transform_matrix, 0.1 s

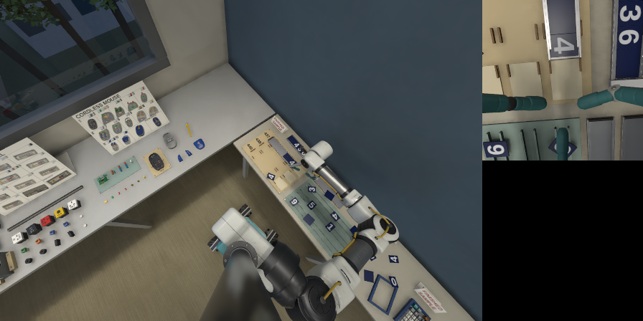R 524 21 54, 0 0 -100, 71 -70 0, 42, tips 0 -28 167, 23 13 168, -23 13 168. Base. Camera 21 34 1145, 26 25 -93, 69 -72 0
matrix: 0.704 0.710 0.003 0.524 0.710 -0.704 0.003 0.021 0.004 0.000 -1.000 0.054; gripper: 0.042; thumb: 0.000 -0.028 0.167; index: 0.023 0.013 0.168; middle: -0.023 0.013 0.168
base: 0.000 0.000 0.000

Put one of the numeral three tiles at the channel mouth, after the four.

matrix: 0.716 0.698 -0.001 0.521 0.698 -0.716 0.001 0.007 0.000 -0.002 -1.000 0.051; gripper: 0.045; thumb: 0.000 -0.030 0.167; index: 0.025 0.015 0.167; middle: -0.025 0.014 0.167
